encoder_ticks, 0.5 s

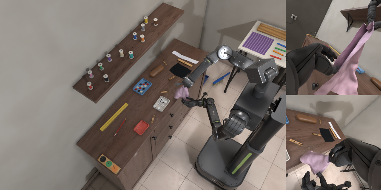R joints 118 -7 -132 86 101 -81 142, 517 -13 441, 0 0 -100, 46 -89 0, 0, tips 14 37 102, 20 47 105, 5 45 103, -8 36 47, -18 35 42. L joints 6 -6 -49 77 -89 -81 165, 498 13 304, 98 -7 -21, -13 -96 -25, 22, tips 13 -22 104, 20 -56 105, 5 -57 105, -9 -34 55, -18 -33 50. Torso joints 769. Base. Camera 69 959 1903, 38 -41 -83, -80 -60 -7
3388,1972,551,3025,3200,1128,3665,0,14,37,102,20,47,105,5,45,103,-8,36,47,-18,35,42,2120,1980,1486,2929,1037,1129,3923,22,13,-22,104,20,-56,105,5,-57,105,-9,-34,55,-18,-33,50,769,0,0,2048

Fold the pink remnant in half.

3388,1973,551,3025,3200,1127,3665,0,14,44,100,18,41,102,5,42,102,-8,36,47,-18,35,43,2131,1988,1485,2929,1051,1130,3922,22,13,-22,104,20,-56,105,5,-57,105,-9,-34,55,-17,-33,50,769,0,0,2048
